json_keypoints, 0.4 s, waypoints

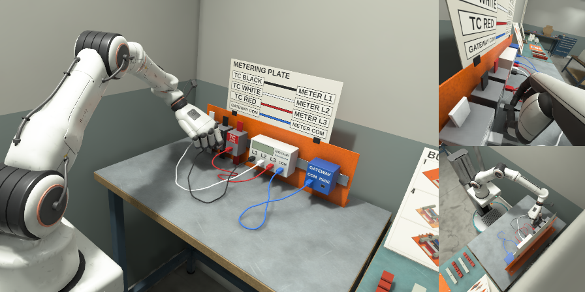R 764 150 76, 39 -6 -92, -11 -99 2, 2, tips 25 50 155, 26 82 157, 9 64 88, -14 61 79, -31 60 72. Base. Camera -101 -543 596, 72 55 -42, 63 -77 8
{"arm": {"points": [717.9, 157.5, 186.0, 765.7, 161.1, 75.5, 763.2, 139.2, 75.9], "thumb": [25.0, 49.9, 154.7], "index": [25.7, 82.2, 157.0], "middle": [9.4, 64.3, 88.4], "ring": [-14.0, 60.9, 79.2], "little": [-31.4, 59.9, 71.8]}, "base": [0.0, 0.0, 0.000]}

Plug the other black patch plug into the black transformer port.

{"arm": {"points": [720.9, 156.5, 183.9, 768.8, 159.1, 73.4, 766.5, 139.2, 73.8], "thumb": [25.1, 58.1, 151.4], "index": [26.7, 74.5, 153.0], "middle": [9.4, 64.3, 88.3], "ring": [-14.4, 61.5, 79.6], "little": [-30.9, 59.9, 71.7]}, "base": [0.1, 0.0, 0.000]}
